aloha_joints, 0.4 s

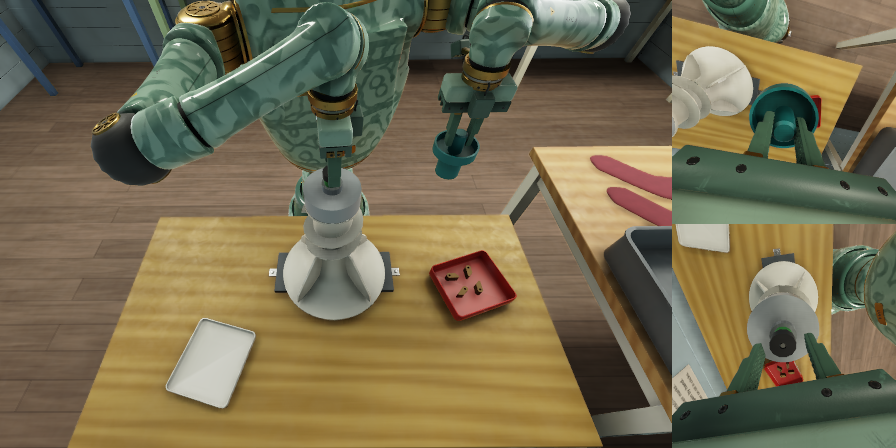R joints 95 31 -69 123 -133 139 145, 358 -109 398, -1 -1 -100, -96 26 0, 52. L joints 100 42 -76 127 147 -128 111, 362 153 389, 0 1 -100, 36 93 1, 26. Torso joints 334. Base. Camera 743 -247 794, -55 20 -81, 36 93 -1
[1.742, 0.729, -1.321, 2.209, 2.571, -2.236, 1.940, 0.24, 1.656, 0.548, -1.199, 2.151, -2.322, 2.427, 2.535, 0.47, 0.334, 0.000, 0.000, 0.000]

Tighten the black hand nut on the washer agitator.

[1.895, 0.460, -1.346, 2.005, 2.671, -2.233, 2.030, 0.15, 1.772, 0.739, -1.207, 2.103, -2.244, 2.457, 2.310, 0.47, 0.335, 0.000, 0.000, 0.000]
